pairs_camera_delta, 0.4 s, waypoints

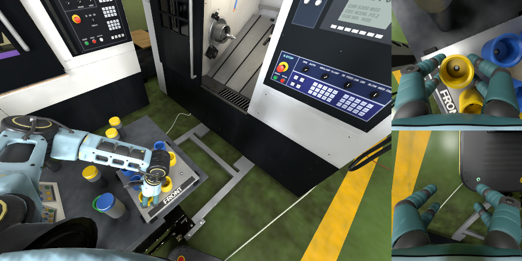R 234 745 677, 0 66 75, -96 -22 20, 63, tips 19 -40 131, 19 40 131, -19 40 131, -19 -40 131. L -194 259 619, -37 71 60, -33 -70 63, 33, tips 19 24 130, 19 -25 130, -19 -29 131, -19 29 131. Base. Head 17 49. Camera 1509, 0 -66 -75

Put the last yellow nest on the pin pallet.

R: position x=+0 y=+0 z=+0 rotation rx=+0.0 ry=+0.1 rz=-0.1 grip=+1 thumb thumb_x=+0 thumb_y=+1 thumb_z=+0 index index_x=+0 index_y=+0 index_z=+0 middle middle_x=+0 middle_y=+0 middle_z=+0 ring ring_x=+0 ring_y=+0 ring_z=+0 | L: position x=+0 y=+7 z=+7 rotation rx=+0.4 ry=+0.4 rz=-0.3 grip=-15 thumb thumb_x=-1 thumb_y=-11 thumb_z=-3 index index_x=+1 index_y=+20 index_z=-7 middle middle_x=+1 middle_y=+24 middle_z=-8 ring ring_x=+1 ring_y=-24 ring_z=-8 | base forward=+0 left=+0 turn_left=+0.0
